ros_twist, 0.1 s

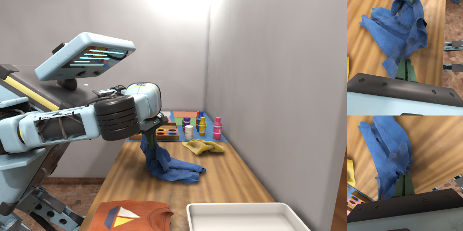R 462 8 132, 8 16 -98, -56 -81 -18, 3. L 448 201 110, 7 -61 -79, -100 -1 -9, 2. Base. Camera 513 -883 455, 4 98 -22, 100 -3 2

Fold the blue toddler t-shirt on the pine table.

right_twist: {linear: {x: 0.018, y: -0.064, z: 0.067}, angular: {x: 0.13, y: 0.02, z: -0.43}}
right_gripper: {position: 0.000}
left_twist: {linear: {x: 0.038, y: -0.024, z: 0.090}, angular: {x: 0.20, y: -0.11, z: 0.04}}
left_gripper: {position: 0.000}
cmd_vel: {linear: {x: 0.000, y: 0.000}, angular: {z: 0.00}}
